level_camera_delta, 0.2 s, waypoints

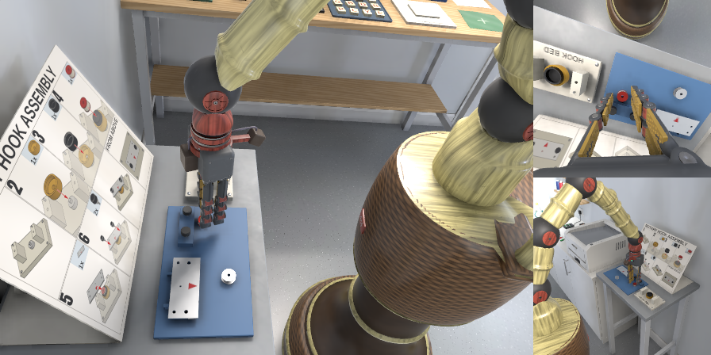R -31 607 493, 0 100 0, 42 0 -91, 37. Camera 658, 10 71 69, 99 -13 0

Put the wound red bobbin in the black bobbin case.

R500514499
